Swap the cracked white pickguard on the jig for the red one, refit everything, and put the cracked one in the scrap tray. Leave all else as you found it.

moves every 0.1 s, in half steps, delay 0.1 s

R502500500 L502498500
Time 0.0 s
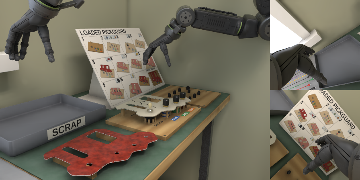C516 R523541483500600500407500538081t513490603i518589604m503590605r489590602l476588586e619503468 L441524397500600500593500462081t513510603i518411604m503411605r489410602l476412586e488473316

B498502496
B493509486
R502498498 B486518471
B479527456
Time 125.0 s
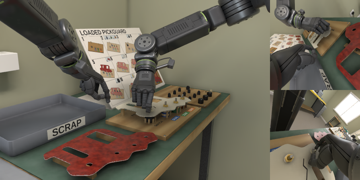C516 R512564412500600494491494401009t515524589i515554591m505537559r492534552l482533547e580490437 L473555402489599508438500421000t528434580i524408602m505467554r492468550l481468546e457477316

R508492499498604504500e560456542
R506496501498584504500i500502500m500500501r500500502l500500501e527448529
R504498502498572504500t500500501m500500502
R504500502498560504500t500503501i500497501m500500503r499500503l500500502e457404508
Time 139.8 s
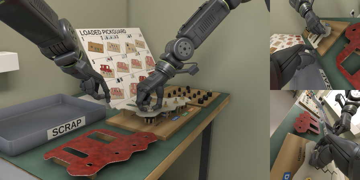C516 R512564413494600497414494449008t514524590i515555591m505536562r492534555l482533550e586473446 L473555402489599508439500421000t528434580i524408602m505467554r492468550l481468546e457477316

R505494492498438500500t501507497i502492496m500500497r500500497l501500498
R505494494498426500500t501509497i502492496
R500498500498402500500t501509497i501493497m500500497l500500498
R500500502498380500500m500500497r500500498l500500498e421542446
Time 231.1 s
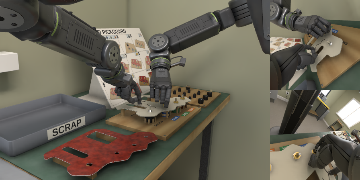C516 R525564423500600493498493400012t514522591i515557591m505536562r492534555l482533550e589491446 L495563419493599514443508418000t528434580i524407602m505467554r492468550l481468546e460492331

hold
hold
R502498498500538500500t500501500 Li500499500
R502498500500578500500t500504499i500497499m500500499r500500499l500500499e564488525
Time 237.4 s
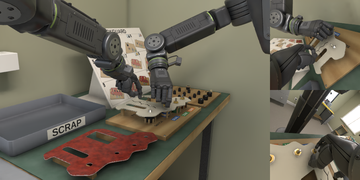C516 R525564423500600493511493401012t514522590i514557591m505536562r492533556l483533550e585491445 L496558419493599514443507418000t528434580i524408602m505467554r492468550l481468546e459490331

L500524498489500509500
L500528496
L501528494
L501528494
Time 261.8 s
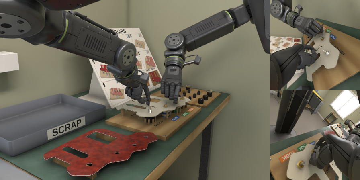C516 R534564432499600495479494402006t515526590i516553591m505536558r492533552l482533547e601489451 L503563418491599511449505414000t527434580i524407602m505467554r492468550l481468546e461494332

R502500502498642502500t499502501i499498501m500500504r500500503l500500503e565426515
R500498502498606504500t499501500i499499500
R500496500496556504500t500505499i500496498m500500501r500501501l500500501
R498496498498484502500t501508497i501493496m500500498r500500498l500500498
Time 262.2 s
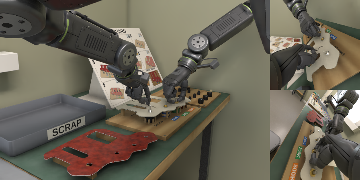C516 R534565433496600497417495445005t514527590i515553592m505536562r492533555l482533550e613480454 L503563418491599511449505414000t527434580i524408602m505467554r492468550l481468546e460495332

R498496496498424500500m500500497l501500498
R498498496500382500500i501495498m500500497r500500498l501500498e449570489
R498498498498360502500t501508497m500500497r500500498l501500498
R498500496496354502500t501508496i501493497r500500498e382538476
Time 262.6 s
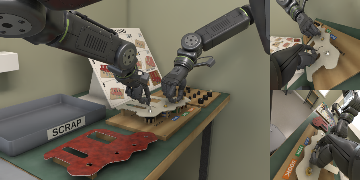C516 R534564433497600496441495420003t515528590i515551591m505536558r492534552l483533547e612485453 L503563418491599511449505414000t527434580i524408602m505467554r492468550l481468546e460495332

R498500496496358500500t500507497i501494498e373520469
R500500496496396500500t500502499i500498499m500500501r500500501
R500500498498446500500t500499500i500501500l500500501 Li500523505
R500500500500518500500t500498500e508494505
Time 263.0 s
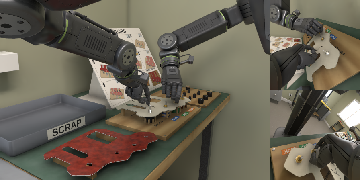C516 R534564432500600493505493400003t515528590i515551591m505536557r492533551l483533546e596489449 L503563418491599511449505414000t527434580i524408602m505467554r492468550l481468546e460495332

R500500500502578500500t500497500i500503500
R502498502502618500500 Li500522505
R504498502500638500500m500500501e616472524
R504498502500646502500t500499500m500500503r500500502l500500501
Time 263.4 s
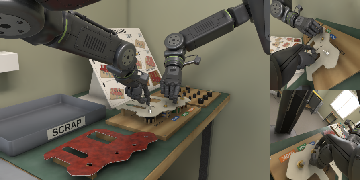C516 R534564432498600495470495405007t515525590i515554591m505536558r492533552l483533547e601488451 L503563418491599511449505414000t527434580i524407602m505467554r492468550l481468546e460495332

R502498502498642502500t500503500i500498501m500500504r499500503l500500503e563426515
R500498502498606504500t500502499i500499500
R500496500496556504500t500505499i500497499m500500501r500501500l500500501 Li500522504
R500496498498484502500t501507497i501494497m500500498r500500498l500500498
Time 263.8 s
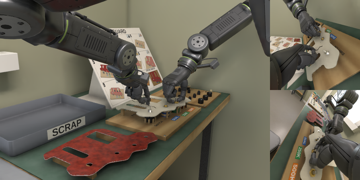C516 R534565433496600498419495441005t515527590i515553591m505536561r492533555l482533549e613479454 L503563418491599511449505414000t527434580i524408603m505467554r492468550l481468546e460495332

R498498496498422500500t500505498i500496498m500500497e489560493
R498498496500380500500t501507497i501496498r500500498l501500498 Li500521503
R498500498498360500500i501495498m500500497r500500498l501500498e414556481 Li499521503
R498500496496354502500t501508497i501494498r500500498 Li499521503
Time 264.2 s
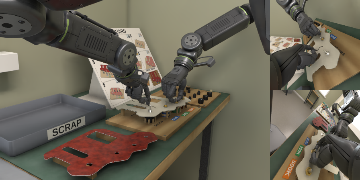C516 R534564433497600496441495419003t515528590i515551590m505536559r492534552l482533547e612484453 L503563418491599511449505414000t527434580i524408602m505467554r492468550l481468546e460495332

R498500496496360500500t501506497i501495498e377526469
R498500496496396500500t500502499i500498499m500500501r500500501l500500501
R500502498t500499500i500500499m500500502 Li500523504
Rt500498500i500502500
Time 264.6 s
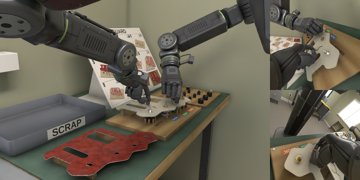C516 R534564432500600494500494400003t515528590i515551591m505536557r492533551l483533546e596489449 L503563418491599511449505414000t527434580i524408602m505467554r492468550l481468546e460494332

R502502498500490500500t500497500i500503500
R500500500t500497501i500503500 Li499523504
Rt500497500i500503500
Rt499497500i499502501m500500502r500500502l500500501
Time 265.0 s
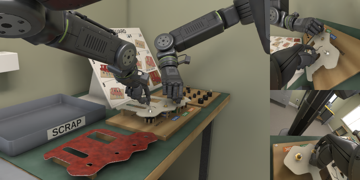C516 R534564432501600493512493401007t515525590i515554590m505536559r492533552l482533547e593490448 L503563418491599511449505414000t527434580i524408602m505467554r492468550l481468546e460495332

R500500500i499502501m500500503 Li499524504
Rl500500502
Rr500500501
Rr500500501
R502500502l500500501
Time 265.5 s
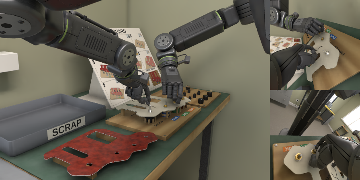C516 R534564432501600493512493401011t514523590i514556591m505536562r492533554l482533549e592490448 L503563418491599511449505414000t527434580i524408602m505467554r492468550l481468546e460495332

Li499524505
hold
Rm500500501
hold
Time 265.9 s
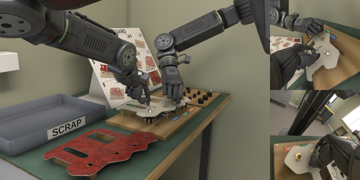C516 R534564432501600493512493401011t514523590i514556591m505536562r492533555l482533550e593490448 L503563418491599511449505414000t527434580i524408602m505467554r492468550l481468546e460495332

hold
R500500498500544500500t500501500i500498500
R500500498500588500500t500502500m500501499e580490522
R500498498500626500500t501501500i500499500m500501500
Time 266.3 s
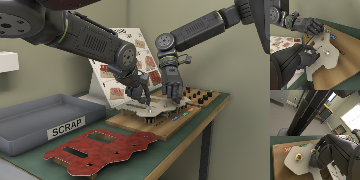C516 R534564432500600494503494400010t514523590i514556591m505536562r492533555l482533550e593490449 L503563418491599511449505414000t527434580i524408602m505467554r492468550l481468546e460495332

R502496498500640500500t501503499i501497499l500500499e618470524
R502496500500646502500t501500500i500500501l501500500e605456519
R502498502500642502500t500501501i500498501e565426515
R500498502498606504500t500503501i500496501
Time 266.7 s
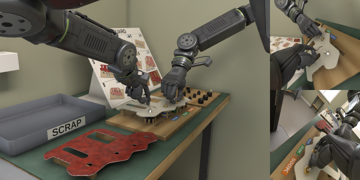C516 R534565433497600497436496423008t515525590i515554592m505537562r492533555l482533550e610486453 L503563418491599511449505414000t527434580i524408602m505467554r492468550l481468546e460494332

R500498500495554506500 Li500523504
R498496498496482504500t500502499i500497499e506522499
R498498496498422500500t500505497i501495496m500500498r500501498l500500498
R498498496498380500500t501508496i502492495m500500497r500500497
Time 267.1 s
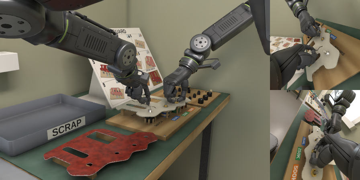C516 R534564433495600497418494442004t515527590i515551592m505537562r492533555l483533550e614479454 L503563418491599511449505414000t527434580i524408602m505467554r492468550l481468546e460495332

R498500496498362500500l500500498e415558481
R498500496496354500500t501509496i501492496m500500497r500500498l500500498
R500500496496360500500t501507497i501494497e375516469
R500500496498396500500t500502499i500498499m500500501r500501500l501500500
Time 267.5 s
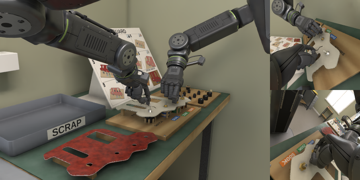C516 R534564432498600495466495406003t514528590i515550591m505537559r492533552l482533547e605489451 L503563418491599511449505414000t527434580i524408602m505467554r492468550l481468546e460494332

R500500498498446500500t500499500i501500500r500500501l500500501
R500500500500518500500t500498500i500502500e510494505 Li500523504
R500500500502578500500t500498500i500503500
R502498500502618500500t500498500e604480527
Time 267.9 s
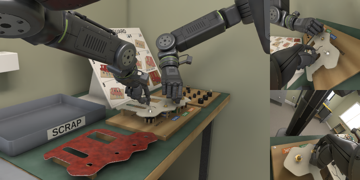C516 R534564432500600493501493400005t514526590i516551591m505537560r492534553l482533548e594489449 L503563418491599512449506414000t527434580i524408602m505467554r492468550l481468546e460494332

R502496500500638500500
R504498502500646502500i500501500l500500501e603454519
R502498502498642502500t500502501i499498501m500500502r500500503l500500502 Li499522503
R502498502498606504500t500501500i499499500
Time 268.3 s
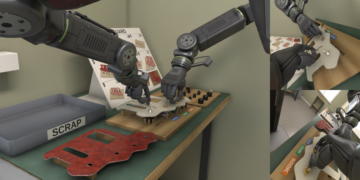C516 R534565432498600496444496417008t514525590i515553591m505537560r492534553l482533548e609485453 L503563418491599511449505414000t527434580i524408602m505467554r492468550l481468546e460494332

R500498498497556506500t501504499i500496499m500500501r499500501l500501500
R498496496498484504500t501508497i501493497m500500497r500500498l501500498e508520499 Li500523504
R498496496498422500500t501509496i501492496m500500497l501500498e483554494
R498498498498380500500m500500497r500500497l501500498
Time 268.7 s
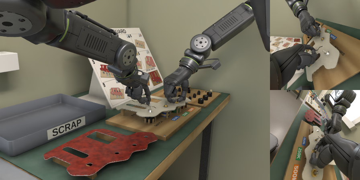C516 R534564433495600497416494446004t514527590i515550591m505537561r492534554l482533549e614479454 L503563418491599511449505414000t527434580i524408601m505467554r492468550l481468546e461494333

R498498498498360500500t501509496i501493497m500500497l500500498e413554483
R498500496496354502500r500500498l500500498
R498500496496360500500t501507497i501494498e377524469
R498500496496396500500t500502499i500498499m500500501r500500501l500500501 Li499524505
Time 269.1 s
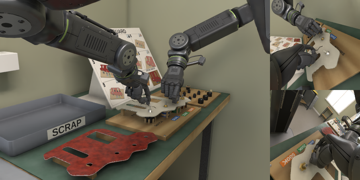C516 R534564432498600495467495406003t515528590i515551591m506537557r492533551l482533546e605488452 L503563418491599511449505414000t527434580i524408601m505467554r492468550l481468546e460494332

R498500498498446500500t500499500i500501500
R500500498500518500500t500498500
R500500500502578500500t500498500i500503500m500500501e566490519 Li499523505
R502498500502618500500t500498500
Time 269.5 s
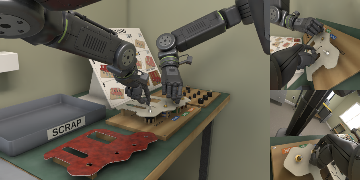C516 R534564432500600493501493400005t515526590i515551591m506537557r492533552l482533547e594490449 L503563418491599511449505414000t527434580i524407602m505467554r492468550l481468546e460495332

R502498500500638500500e612468524
R502498502500646502500
R502500504498642502500i500498501m500500504r500500503l500500503e565428515
R502498502498606504500t500502500i499500501
